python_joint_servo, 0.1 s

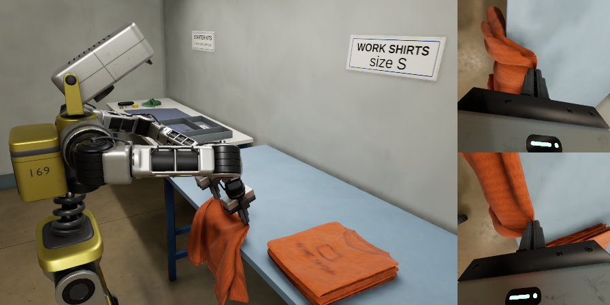R joints 89 21 -120 81 -108 52 -19, 546 -102 78, 33 1 -94, 94 2 33, 2. L joints 73 27 -96 83 58 -66 -24, 542 113 78, 34 1 -94, 94 2 34, 3. Torso joints 481. Base. Camera -42 -989 724, 47 81 -34, 87 -49 2
right.servo_j([1.548, 0.358, -2.089, 1.419, -1.880, 0.900, -0.334])
right.gripper.move(0.002)
left.servo_j([1.276, 0.468, -1.671, 1.452, 1.005, -1.159, -0.417])
left.gripper.move(0.003)
torso.move(0.481)
base.move(0.000, 0.000, 0.000)

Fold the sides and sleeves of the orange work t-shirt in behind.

right.servo_j([1.543, 0.349, -2.083, 1.389, -1.861, 0.902, -0.361])
right.gripper.move(0.000)
left.servo_j([1.278, 0.461, -1.667, 1.430, 1.013, -1.154, -0.433])
left.gripper.move(0.000)
